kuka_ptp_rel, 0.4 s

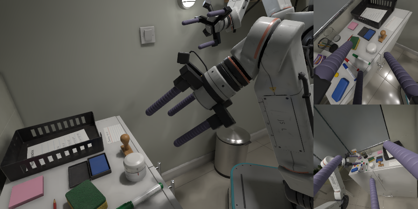R joints 162 21 44 140 -38 46 139, 455 138 374, 49 87 -7, 83 -44 33, 116. L joints 5 31 -133 136 -4 137 -58, 473 525 197, 76 9 -65, 6 -100 -7, 90. Torso joints 650. Camera 368 868 407, 32 -85 -42, -95 -32 -7

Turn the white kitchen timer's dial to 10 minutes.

R: PTP_REL {A1 0.12, A2 -0.05, A3 0.04, A4 0.12, A5 0.09, A6 0.12, A7 -0.07}
L: PTP_REL {A1 -3.56, A2 13.90, A3 -12.44, A4 -4.70, A5 2.13, A6 -4.26, A7 13.58}
